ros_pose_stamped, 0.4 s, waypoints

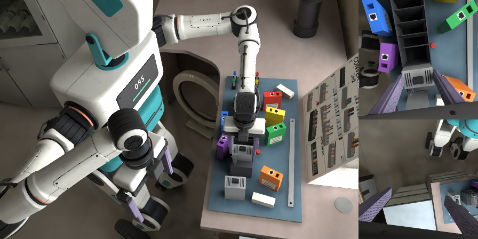R 359 -275 413, 0 0 -100, 0 100 0, 128. L 447 99 124, 0 1 -100, 95 31 0, 70. Base. Camera 658 -513 1138, -38 50 -78, 87 48 -11
right_pose: {position: {x: 0.3590, y: -0.2750, z: 0.4130}, orientation: {x: 0.000, y: 1.000, z: 0.000, w: 0.001}}
right_gripper: {position: 0.1280}
left_pose: {position: {x: 0.4471, y: 0.0991, z: 0.1238}, orientation: {x: -0.585, y: -0.811, z: -0.003, w: 0.001}}
left_gripper: {position: 0.0697}
base: {forward: 0.0000, left: 0.0000, turn_left: 0.000}

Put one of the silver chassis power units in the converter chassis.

right_pose: {position: {x: 0.3603, y: -0.2750, z: 0.4122}, orientation: {x: 0.000, y: 1.000, z: 0.000, w: 0.000}}
left_pose: {position: {x: 0.4472, y: 0.0993, z: 0.1007}, orientation: {x: -0.586, y: -0.811, z: 0.001, w: -0.001}}
left_gripper: {position: 0.0556}
